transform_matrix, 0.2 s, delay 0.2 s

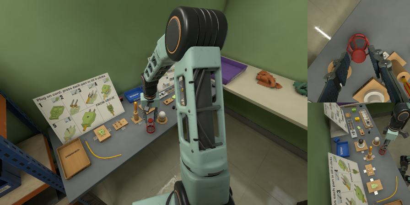R 497 24 912, 0 0 -100, 12 99 0, 42. Camera 1 117 1519, 71 -16 -68, -22 -97 0
matrix: -0.993 0.115 -0.002 0.497 0.115 0.993 0.002 0.024 0.002 0.002 -1.000 0.912; gripper: 0.042

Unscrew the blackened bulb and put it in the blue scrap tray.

matrix: -0.964 0.266 -0.001 0.500 0.266 0.964 0.002 0.023 0.002 0.002 -1.000 0.929; gripper: 0.054
